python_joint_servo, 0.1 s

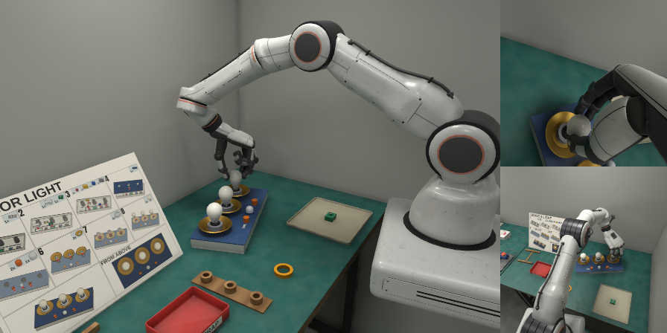R joints 10 55 64 -62 99 99, 672 -240 111, -1 0 -100, -63 -78 0, 35, tips 22 35 176, 33 92 178, 9 92 178, -14 57 90, -30 57 80. Torso joints 576. Base. Camera 151 775 594, 39 -84 -37, -91 -41 -1
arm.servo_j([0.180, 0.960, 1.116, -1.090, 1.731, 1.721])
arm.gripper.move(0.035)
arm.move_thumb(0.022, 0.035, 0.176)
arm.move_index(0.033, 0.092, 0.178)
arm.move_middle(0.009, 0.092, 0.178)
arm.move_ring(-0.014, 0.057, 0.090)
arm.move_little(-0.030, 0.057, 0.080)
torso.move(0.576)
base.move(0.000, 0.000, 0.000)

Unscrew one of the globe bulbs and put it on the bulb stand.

arm.servo_j([0.165, 0.805, 1.394, -1.100, 1.356, 1.686])
arm.gripper.move(0.020)
arm.move_thumb(0.022, 0.053, 0.172)
arm.move_index(0.032, 0.085, 0.176)
arm.move_middle(0.009, 0.082, 0.175)
arm.move_ring(-0.014, 0.057, 0.086)
arm.move_little(-0.029, 0.058, 0.077)
